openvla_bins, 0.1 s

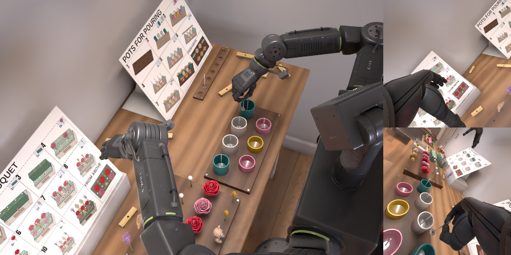R 166 -90 1366, -2 61 79, -87 38 -32, 0, tips 14 31 90, 16 44 91, 5 37 61, -8 34 54, -18 33 49. L -156 78 1019, 4 59 80, 83 43 -36, 81, tips 13 10 103, 18 -89 104, 3 -90 105, -11 -90 102, -24 -88 86. Base. Camera 1993, -4 -59 -81

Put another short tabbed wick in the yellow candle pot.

134 141 119 127 121 120 0 128 128 128 128 128 128 128 128 128 128 128 128 128 128 128 128 128 128 128 128 128 255 128 128 128 128 128 128 128 128 128 128 128 128 128 128 128 128 128 128
